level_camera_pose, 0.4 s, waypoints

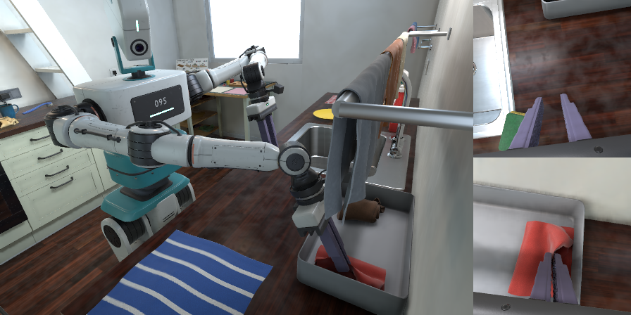R 199 478 432, 39 89 -23, -52 1 -85, 5. L 101 400 888, 22 97 -13, -52 0 -85, 32. Base. Camera 1444, -3 44 90, 100 6 0
R550620358539589477448501415005 L525600472522597487448500415032 B500500500

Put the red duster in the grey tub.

R551625360539589476448500415007
